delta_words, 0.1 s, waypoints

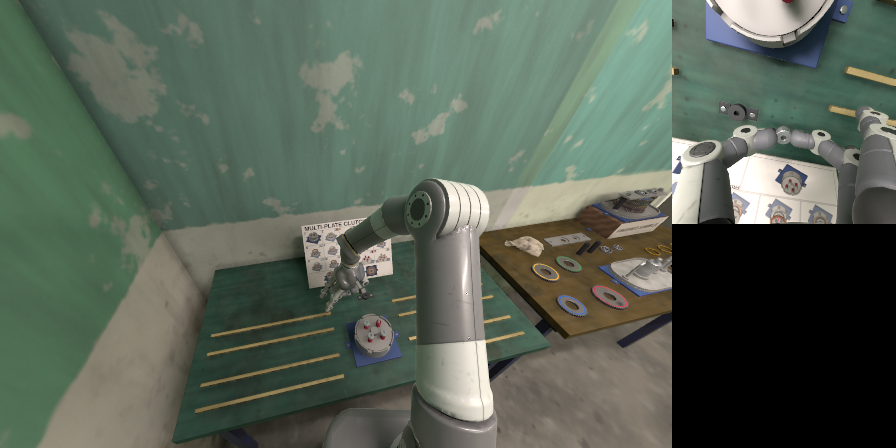R 49 794 544, 0 100 1, -92 0 -38, 14, tips 0 -20 157, 30 101 174, 0 17 159, -30 101 174. Base. Camera 864, 0 63 78, 100 0 0

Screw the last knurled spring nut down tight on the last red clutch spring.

R right 36 up 36 near 45 ccw 13 close 14t500517490i500497502m500472482r500494503 B500500500
